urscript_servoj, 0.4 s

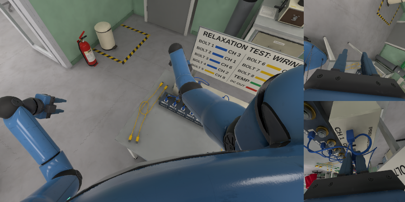R joints 15 40 47 -28 -106 123, 540 -445 1008, -44 -35 -83, 62 -78 0, 15. L joints 17 14 112 26 -106 -134, 556 265 1124, 40 -32 -86, 67 -54 51, 40. Torso joints 838. Base. Head -21 60. Camera 92 -24 1747, 46 -18 -87, -36 -93 0
servoj([0.2676, 0.7018, 0.8125, -0.4862, -1.8557, 2.1468]) # right
rq_move(215) # right
servoj([0.3010, 0.2510, 1.9470, 0.4527, -1.8461, -2.3470]) # left
rq_move(147) # left
set_torso([0.838])
set_base([0.000, 0.000, 0.0000])
set_head([-0.3647, 1.0519])

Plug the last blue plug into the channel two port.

servoj([0.2647, 0.7216, 0.7555, -0.4810, -1.8239, 2.1674]) # right
rq_move(255) # right
set_base([0.000, 0.000, 0.0001])
set_head([-0.3630, 1.0514])
